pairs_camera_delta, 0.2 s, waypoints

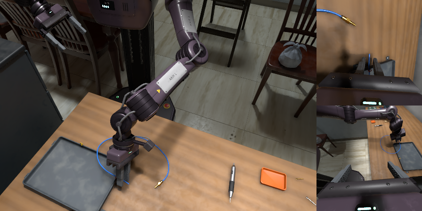R -310 -240 863, 69 67 28, -41 68 -60, 110. L -114 241 775, -6 95 30, -46 24 -85, 22. Camera 776, 0 -64 -77

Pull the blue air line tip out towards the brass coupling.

R: position x=+0 y=+0 z=+0 | L: position x=+0 y=+0 z=+0 rotation rx=-0.1 ry=+0.0 rz=+0.0 grip=-22
